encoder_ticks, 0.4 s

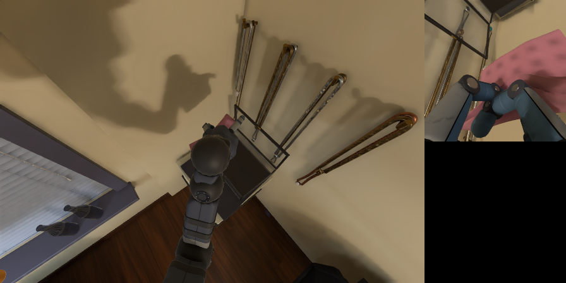R joints -14 33 117 0 -112 -60, 515 129 563, 59 15 -79, 18 94 31, 18, tips 0 16 123, -21 1 92, -3 50 150, -92 0 144. Torso joints 670. Base. Camera 258 31 1042, 43 23 -87, 47 -88 0
1887,2420,3376,2049,774,1367,18,0,16,123,-21,1,92,-3,50,150,-92,0,144,670,0,0,2048

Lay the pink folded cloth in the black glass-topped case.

1887,2419,3377,2046,773,1371,3,0,22,117,-21,0,94,0,29,146,-92,0,144,670,46,-22,2006
